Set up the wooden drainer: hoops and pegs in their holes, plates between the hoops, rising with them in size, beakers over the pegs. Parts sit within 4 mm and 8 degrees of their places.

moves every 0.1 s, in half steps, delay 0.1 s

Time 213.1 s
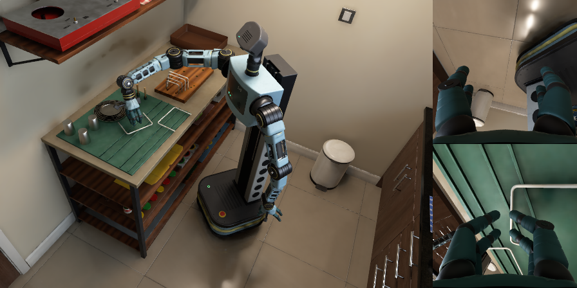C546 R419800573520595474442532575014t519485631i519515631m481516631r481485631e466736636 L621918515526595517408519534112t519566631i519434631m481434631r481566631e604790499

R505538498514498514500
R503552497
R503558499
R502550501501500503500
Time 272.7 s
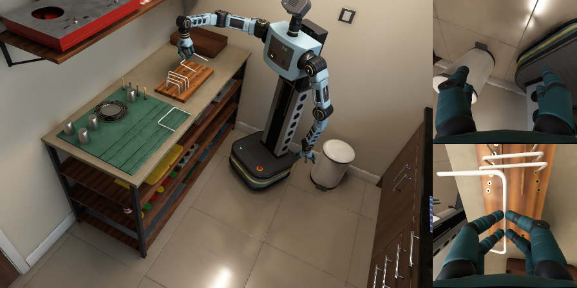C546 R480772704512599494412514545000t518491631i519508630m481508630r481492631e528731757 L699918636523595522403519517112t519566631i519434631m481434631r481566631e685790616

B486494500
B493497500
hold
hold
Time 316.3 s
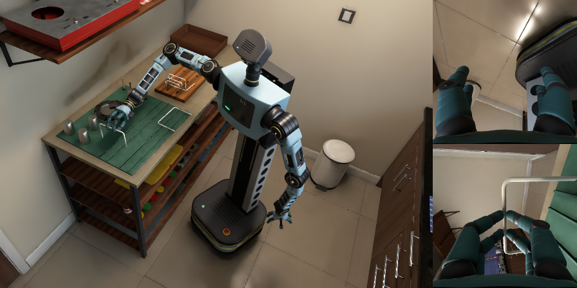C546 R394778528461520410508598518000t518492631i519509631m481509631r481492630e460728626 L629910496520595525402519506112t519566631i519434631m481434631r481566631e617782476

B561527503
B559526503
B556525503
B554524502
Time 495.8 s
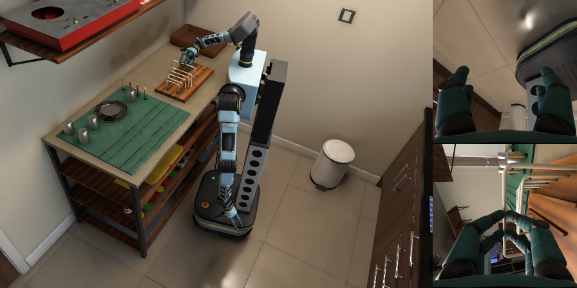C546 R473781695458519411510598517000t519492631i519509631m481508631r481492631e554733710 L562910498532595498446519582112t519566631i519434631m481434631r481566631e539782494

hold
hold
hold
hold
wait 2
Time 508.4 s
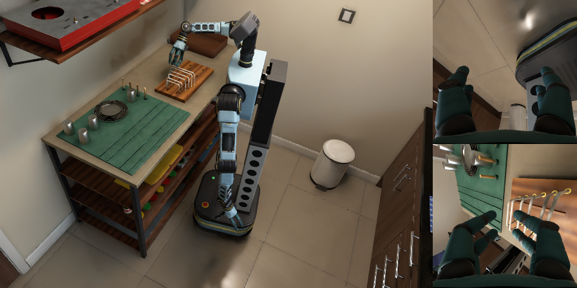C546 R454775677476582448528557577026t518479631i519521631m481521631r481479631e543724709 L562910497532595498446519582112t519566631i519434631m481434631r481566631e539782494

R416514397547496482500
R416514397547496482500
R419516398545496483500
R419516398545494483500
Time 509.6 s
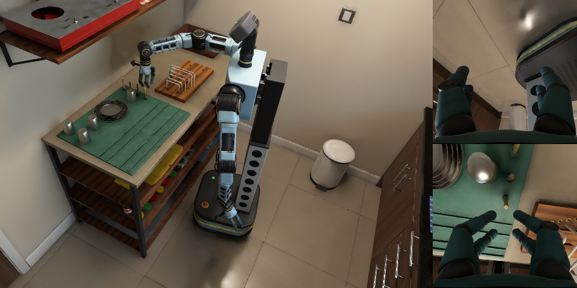C546 R424788643501600500529500596026t518479631i519521631m481521631r481479631e496724665 L562910497532595499446519582112t519566631i519434631m481434631r481566631e539782495

hold
hold
hold
hold
hold
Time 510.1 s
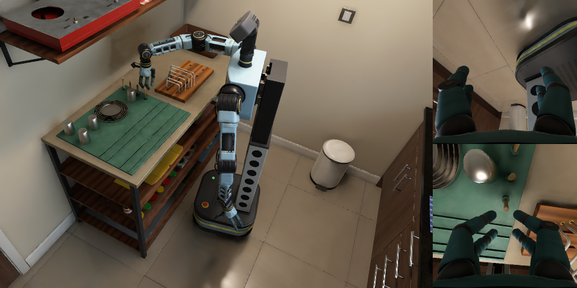C546 R424790643500600500529500596026t518479631i519521631m481521631r481479631e496724666 L562910497532595499446519582112t519566631i519434631m481434631r481566631e539782495

R503500503
R504500505
hold
hold
hold
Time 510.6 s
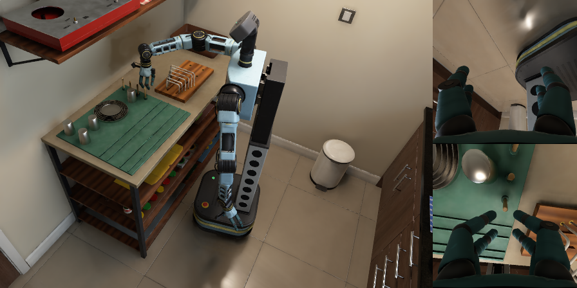C546 R424790643500600500529500596026t518479631i519521631m481521631r481479631e496724666 L562910497532595499446519582112t519566631i519434631m481434631r481566631e539782495

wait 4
R502512499t500501500i500499500m500499500r500501500
R500528500
R500538500
R501538502501500502500
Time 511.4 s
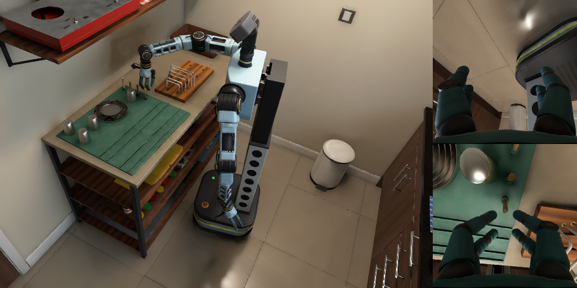C546 R424793643500600500529500596025t518480631i519521631m481520631r481480631e496726665 L562910497532595499446519582112t519566631i519434631m481434631r481566631e539782495

R502532501
R502526501
R504518501
hold
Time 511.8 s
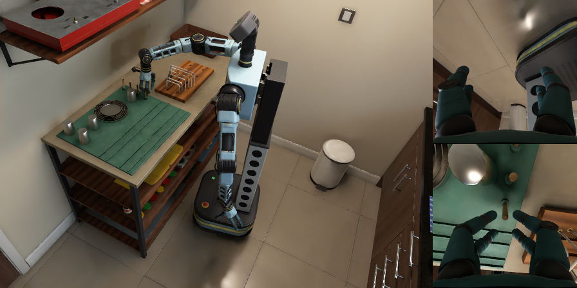C546 R424799643500600500529500596024t518480631i519520631m481520631r481480631e496728664 L562910497532595499446519582112t519566631i519434631m481434631r481566631e539782495

hold
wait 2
Rt500505500i500495500m500495500r500504500
hold
Rt500505500i500495500m500495500r500504500
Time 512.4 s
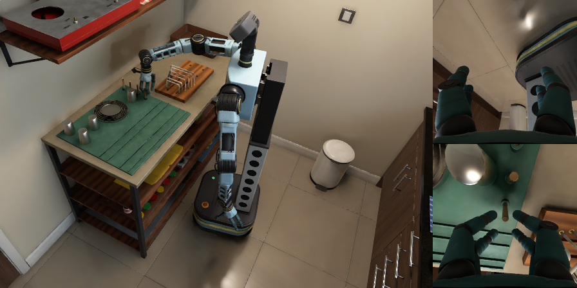C546 R424799643500600500529500596018t518484631i519517631m481517631r481483631e496728664 L562910497532595499446519582112t519566631i519434631m481434631r481566631e539782495

Rt500505500i500495500m500495500r500504500
Rt500505500i500495500m500495500r500504500
Rt500505500i500495500m500495500r500504500
Rt500505500i500495500m500495500r500504500
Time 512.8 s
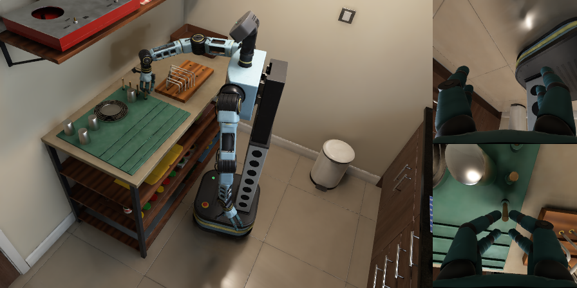C546 R424799643500600500529500596008t518489631i519513631m481512631r481486631e496728664 L562910497532595499446519582112t519566631i519434631m481434631r481566631e539782495

Rt501500500i500500499m500495500r500504500
Rt500499499i500500499m500495499r500504500
Rm500495500r500504500
Rr500504500
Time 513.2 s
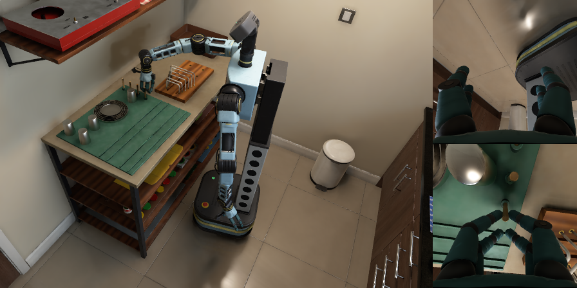C546 R424799643500600500529500596009t519488631i519513631m481506631r481491631e496728664 L562910497532595499446519582112t519566631i519434631m481434631r481566631e539782495

Rr500505500
Rt500504499i500493498m500493497r500506497
Rt500509496i500486494m500486492r500513493
Rt500512494i500481491m500481488r500518489
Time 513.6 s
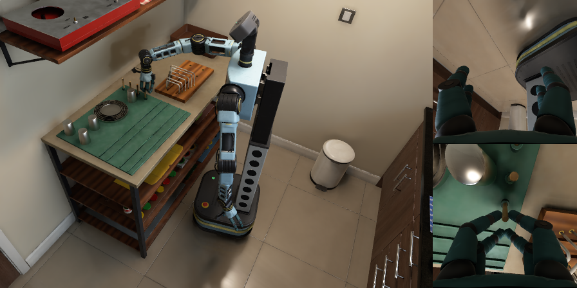C546 R424799643500600500529500596006t518489631i519512631m481505632r481493631e496728664 L562910497532595499446519582112t519566631i519434631m481434631r481566631e539782495

Rm500482489r500517490
hold
Rt500511496r500517491
hold
hold
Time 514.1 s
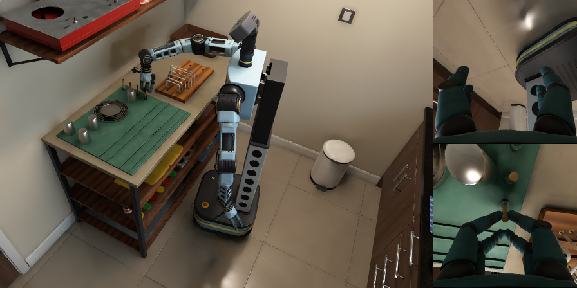C546 R424799643500600500529500596004t518491630i519511630m481504630r481494630e496728664 L562910497532595499446519582112t519566631i519434631m481434631r481566631e539782495

R502496501
R502492501
R502486501
R502476501
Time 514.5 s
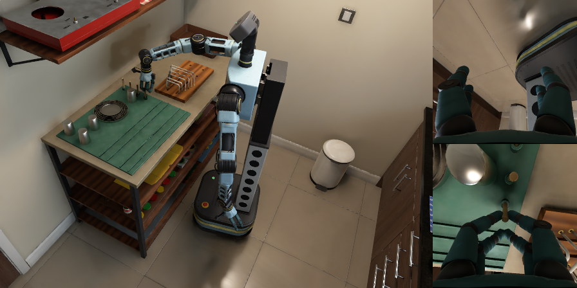C546 R424798643500600500529500596004t518491630i519511630m481504630r481494630e496728665 L562910497532595499446519582112t519566631i519434631m481434631r481566631e539782495

R502462501
R502444499
R502424501
R502402501
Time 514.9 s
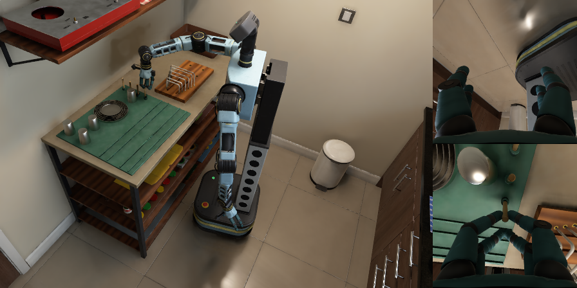C546 R423790643499600500529500596004t518491630i519511630m481504630r481494630e496724666 L562910497532595499446519582112t519566631i519434631m481434631r481566631e539782495

R504398501
R504406501
R504430499
hold
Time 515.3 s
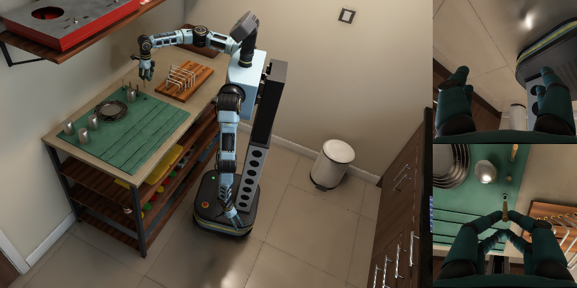C546 R424774643499600500529500596004t518491630i519511630m481504630r481494630e497717667 L562910497532595499446519582112t519566631i519434631m481434631r481566631e539782495

R502482501
R502494501
hold
hold
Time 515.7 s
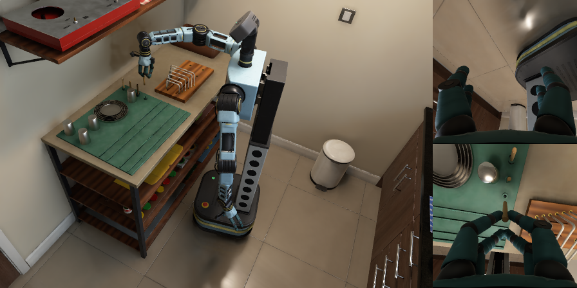C546 R424772643500600500529500596004t518491630i519511630m481504630r481494630e497716667 L562910497532595499446519582112t519566631i519434631m481434631r481566631e539782495

R517486522500504500500
R532472545500506500500e523478550
R550456573500510500500
R564448592500512500500
R574454606500516500500
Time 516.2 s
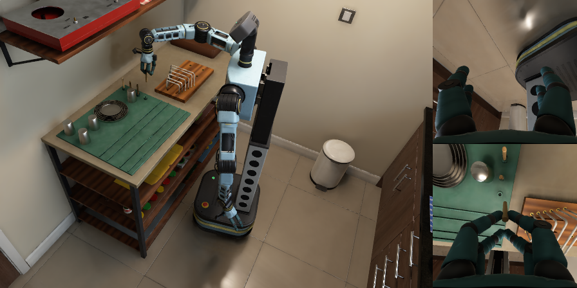C546 R430767653499600500534500594004t518491630i519511630m481504630r481494630e503712678 L562910497532595499446519582112t519566631i519434631m481434631r481566631e539782494

R578468613499518498500
R582482618499518498500
R584492619501518498500
R585496621501518498500
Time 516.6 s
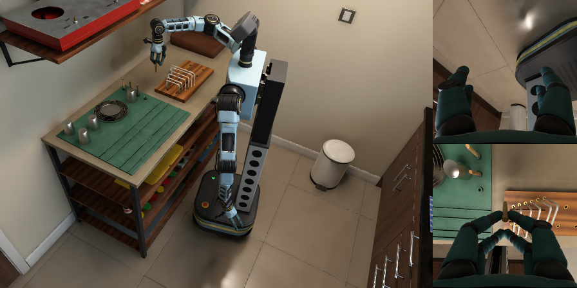C546 R443763671499600500543500590004t518491630i519511630m481504630r481494630e517710694 L562910497532595498446519582112t519566631i519434631m481434631r481566631e539782494

R585498621501518498500
R585498621500518500500
R585502621500518500500e596508552
R584512618500518500500
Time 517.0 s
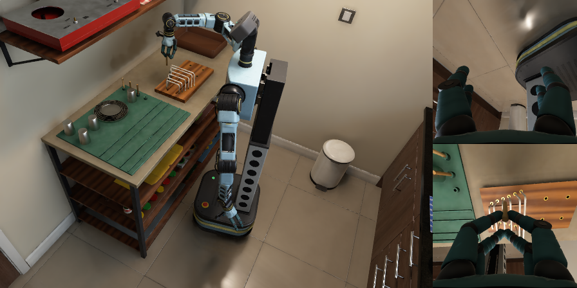C546 R457762691499600501552500585004t518491630i519511630m481504630r481494630e533712704 L562910497532595498446519582112t519566631i519434631m481434631r481566631e539782494

R579526610501516498500
R570552601501516498500
R563576590502514499500
R556592580502512499500
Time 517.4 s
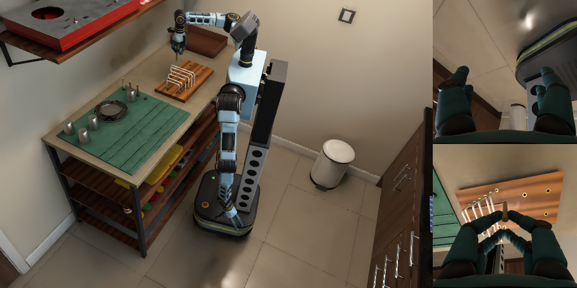C546 R468768707499600500559500581004t518491630i519511630m481504630r481494630e546716709 L562910497532595498446519582112t519566631i519434631m481434631r481566631e539782495

R551596571502510499500
R537592550
R525584530500504500500
R512564513
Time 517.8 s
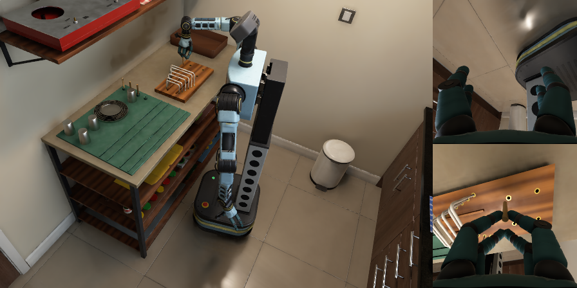C546 R476786718500600501563500578004t518491630i519511630m481504630r481494630e551720710 L562910498532595498446519582112t519566631i519434631m481434631r481566631e539782495

R505542505
R502522499
hold
hold
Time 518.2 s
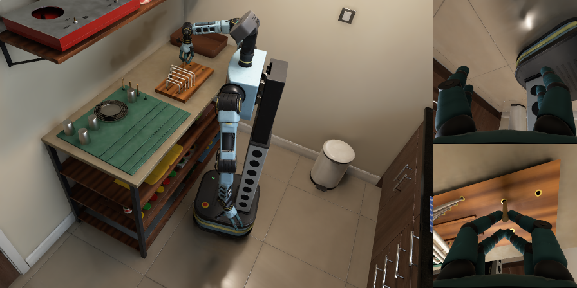C546 R476791719500600501563500577004t518491630i519511630m481504630r481494630e551722710 L562910497532595498446519582112t519566631i519434631m481434631r481566631e539782495

hold
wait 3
R501496496
hold
hold
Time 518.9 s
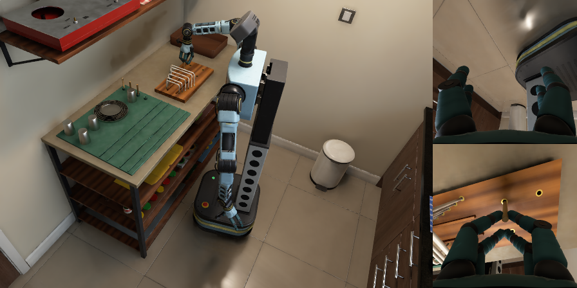C546 R476791719500600501563500577004t518491630i519511630m481504630r481494630e551722710 L562910497532595498446519582112t519566631i519434631m481434631r481566631e539782495

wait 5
R502502499
R501506498
R501510498
R501512498
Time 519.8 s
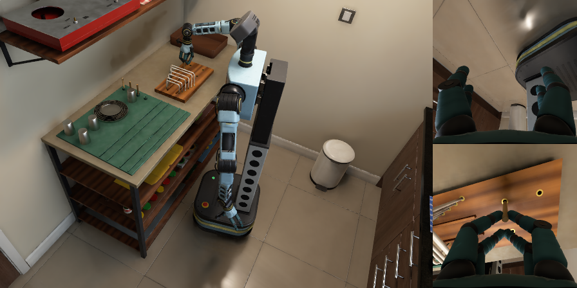C546 R476792719500600501563500577004t518491630i519511630m481504630r481494630e551722710 L562910497532595498446519582112t519566631i519434631m481434631r481566631e539782495

R502514499
R502512499
R501508498
R501504498
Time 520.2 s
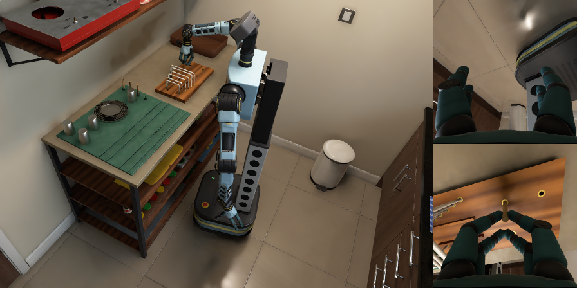C546 R476794719500600501563500577004t518491630i519511630m481504630r481494630e550722710 L562910497532595498446519582112t519566631i519434631m481434631r481566631e539782495

R501504498
hold
R502504499
R502506499
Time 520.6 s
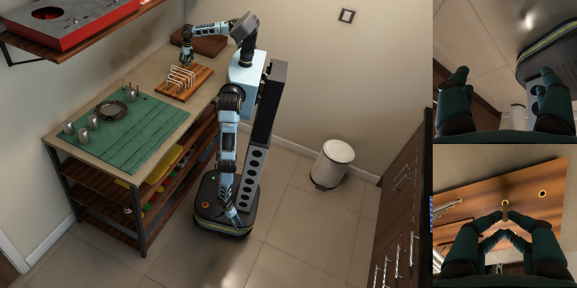C546 R476795719500600501563500577004t518491630i519511630m481504630r481494630e550722710 L562910497532595498446519582112t519566631i519434631m481434631r481566631e539782495

R502510499
R501512498
R501512498
R501512498
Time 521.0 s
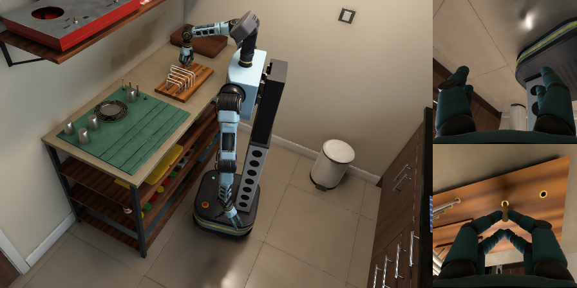C546 R476797719500600501563500577004t518491630i519511630m481504630r481494630e550723710 L562910497532595498446519582112t519566631i519434631m481434631r481566631e539782495

R502512499
R502510499
R502508499
R501506498
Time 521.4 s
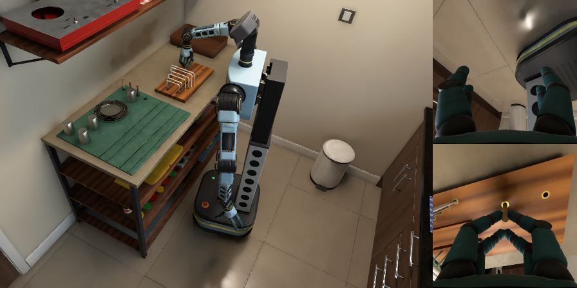C546 R476799719500600501563500577004t518491630i519511630m481504630r481494630e549723710 L562910497532595498446519582112t519566631i519434631m481434631r481566631e539782495

R501504498
hold
hold
Rt500506497i500490496m500490495r500510495
Rt500501500i500499500m500499500r500501500
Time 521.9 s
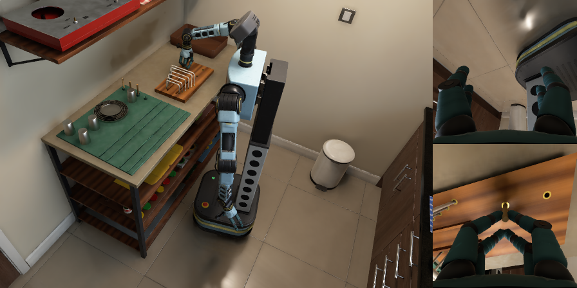C546 R476800718500600501563500577004t518490630i519511630m481504630r481493630e549723710 L562910497532595498446519582112t519566631i519434631m481434631r481566631e539782495

Rt500498500i500502500m500502500r500498500
Rt500496500i500504500m500504500r500496500
R502500499t500491500i500509500m500513500r500490500
Rt500489500i500510500m500514500r500489500
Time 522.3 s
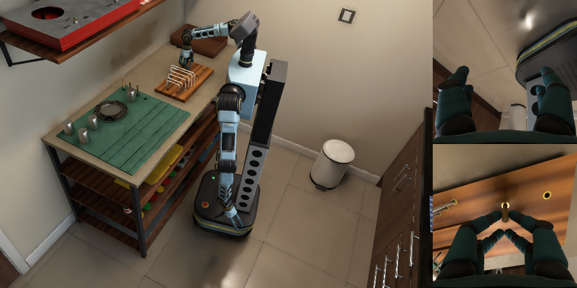C546 R476800719500600501563500577018t518483631i519518631m481513631r481486631e549723710 L562910498532595498446519582112t519566631i519434631m481434631r481566631e539782495

Rt500494500i500505500r500491500
hold
Rr500497500
hold
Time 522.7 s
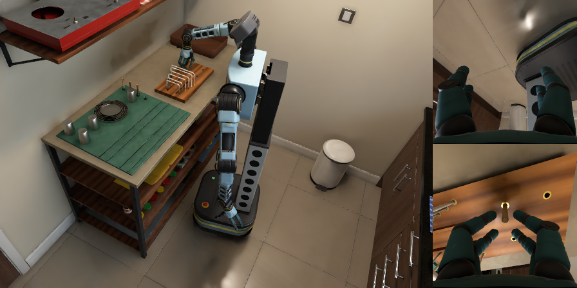C546 R476800719500600501563500577026t518479630i519521631m481520631r481480631e549723710 L562910497532595498446519582112t519566631i519434631m481434631r481566631e539782495

R502490499
R502474499
R501452498
R501430498
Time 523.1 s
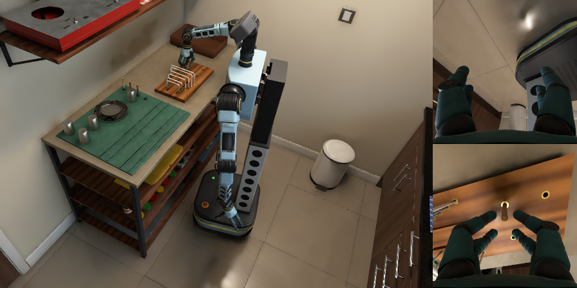C546 R476795719500600501563500577026t518479630i519521631m481521631r481479631e550723710 L562910497532595498446519582112t519566631i519434631m481434631r481566631e539782495

R501412498
R502400499
R502402499e508474498
R501418498
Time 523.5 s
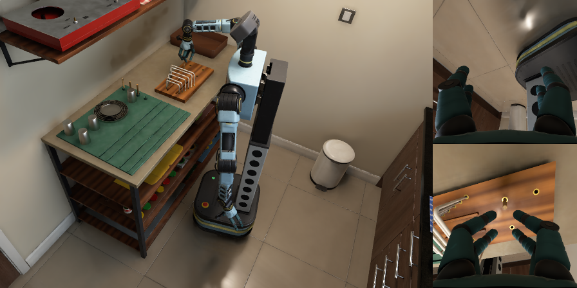C546 R476780719499600501563500577026t518479630i519521631m481521631r481479631e552720710 L562910498532595498446519582112t519566631i519434631m481434631r481566631e539782495

R501442498
R501468498
hold
hold
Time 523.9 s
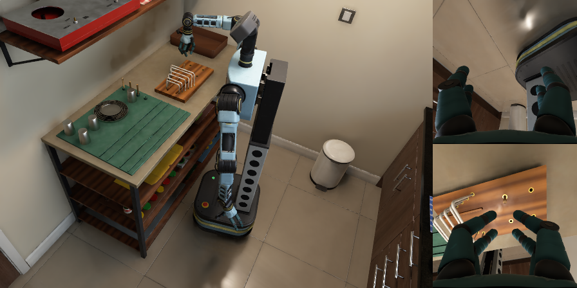C546 R476775719500600501563500577026t518479630i519521631m481521631r481479631e552718710 L562910497532595498446519582112t519566631i519434631m481434631r481566631e539782494

hold
hold
B501508508
B504523522
B506537535
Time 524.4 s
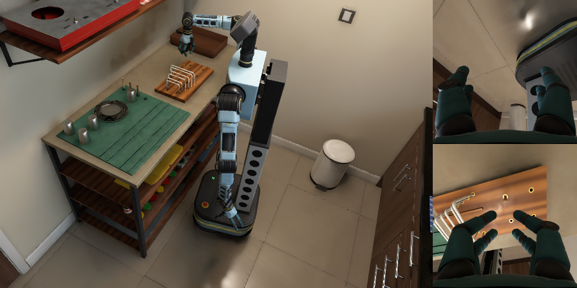C546 R471775714499600500561501579026t518479630i519521631m481521631r481479631e547718706 L564910494531595499444520580112t519566631i519434631m481434631r481566631e540782490

B506543541
B505541539
B504530528
B502513513
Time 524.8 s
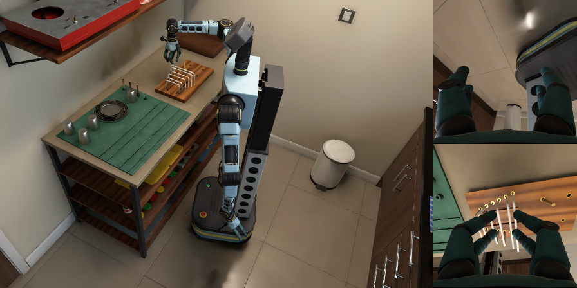C546 R450774682500600502552499585026t518479630i519521631m481521631r481479631e528718687 L567911477532595504435519574112t519566631i519434631m481434631r481566631e544782471

R508506517498502502500
hold
R501502504
hold
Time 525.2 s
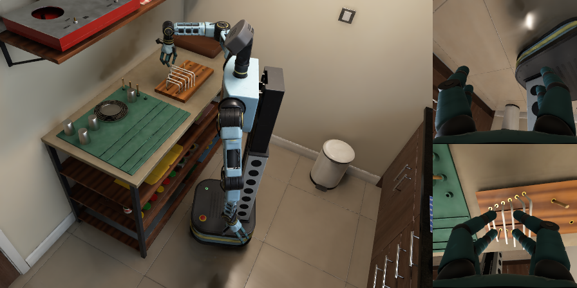C546 R451775685499600500552500585026t518479630i519521631m481521631r481479631e527718687 L568910478531595503435520573112t519566631i519434631m481434631r481566631e545782471

hold
hold
hold
hold
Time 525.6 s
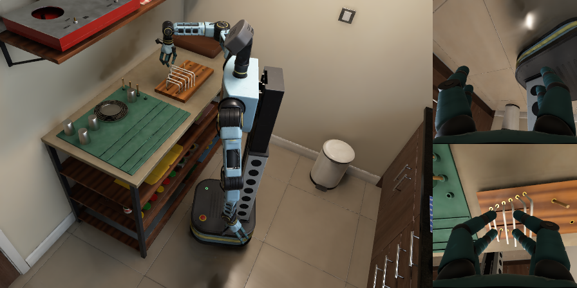C546 R450774684499600501552500585026t518479630i519521631m481521631r481479631e527718687 L567910477532595503435519574112t519566631i519434631m481434631r481566631e545782471

R488502489500490500500t500501500i500497499m500497499r500503499
R472502475500478500500t500505498i500491497m500490497r500509497
R456506462500466500500t500501500i500496499m500496499r500503499
R449508454500460500500t500505499i500491498m500491498r500509498
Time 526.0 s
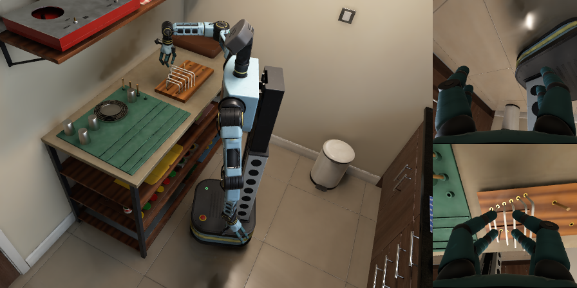C546 R448775682499600501546500589018t518482630i519516629m481516630r481484629e523717686 L567910478532595503435519573112t519566631i519434631m481434631r481566631e545782471

R445510453500456500500t500498502i500504502m500505502r500496502
R443510451500454500500
R443508451500454500500
R443508451500454500500
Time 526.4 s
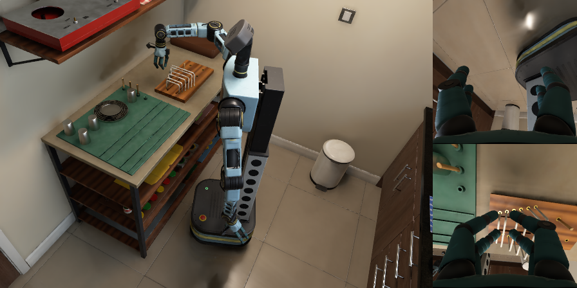C546 R437777674500600500519500598022t518481631i519518631m481518631r481481631e513717681 L567910478532595503435519573112t519566631i519434631m481434631r481566631e545782471

R443508451500454502500t500499500i500502500
R443508451500454502500
R443510451500454502500
R443510451500454500500
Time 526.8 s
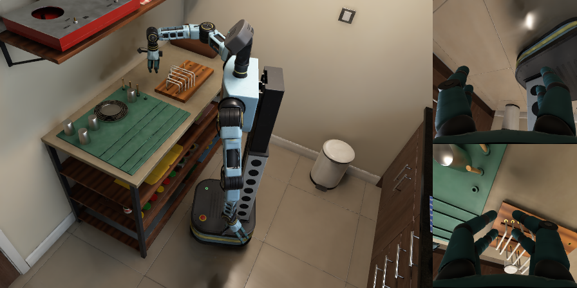C546 R427779666500600500493500600024t518480631i519520631m481519631r481480631e503717674 L567910478532595503435519573112t519566631i519434631m481434631r481566631e545782471

R445510451500454500500
R445510451500454500500
R445510453500454500500
R448514457500458502500
